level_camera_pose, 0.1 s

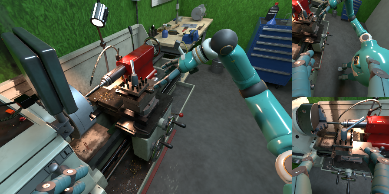R 55 305 487, -73 64 25, 34 1 94, 120, tips 0 -70 146, 12 68 147, -12 68 147. L -41 197 37, 52 64 57, 83 -21 -51, 126, tips 0 75 145, 12 -74 147, -12 -74 147. Camera 1522, -2 65 76, 100 3 0
R514576372427564525534501594120t500500500i500500500m500500500 L490549259552564557583479449126t500500500i500500500m500500500

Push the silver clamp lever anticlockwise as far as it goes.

R506577378436572525542506590120
